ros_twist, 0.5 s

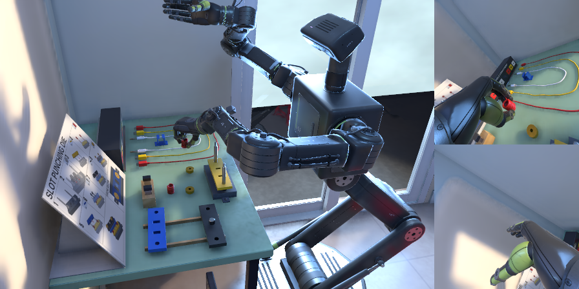R 468 -206 564, 84 51 17, 51 -86 2, 96, tips 15 -12 123, 21 106 124, 4 106 125, -13 107 122, -28 104 102. L 477 -144 122, 20 -27 -94, -62 71 -33, 16, tips 15 -28 124, 24 -59 125, 6 -60 125, -10 -41 57, -22 -41 52. Camera 608 1001 815, -18 -83 -52, -98 21 0

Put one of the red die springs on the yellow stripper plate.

right_twist: {linear: {x: 0.000, y: 0.000, z: 0.000}, angular: {x: 0.00, y: 0.00, z: 0.00}}
right_gripper: {position: 0.096}
right_thumb: {thumb_x: 0.000, thumb_y: 0.000, thumb_z: 0.000}
right_index: {index_x: 0.000, index_y: 0.000, index_z: 0.000}
right_middle: {middle_x: 0.000, middle_y: 0.000, middle_z: 0.000}
right_ring: {ring_x: 0.000, ring_y: 0.000, ring_z: 0.000}
right_little: {little_x: 0.000, little_y: 0.000, little_z: 0.000}
left_twist: {linear: {x: -0.168, y: 0.062, z: 0.096}, angular: {x: -0.01, y: 0.03, z: 0.18}}
left_gripper: {position: 0.002}
left_thumb: {thumb_x: 0.000, thumb_y: 0.000, thumb_z: 0.000}
left_index: {index_x: 0.000, index_y: 0.000, index_z: 0.000}
left_middle: {middle_x: 0.000, middle_y: 0.000, middle_z: 0.000}
left_ring: {ring_x: -0.001, ring_y: -0.003, ring_z: -0.002}
left_little: {little_x: 0.000, little_y: 0.000, little_z: 0.000}
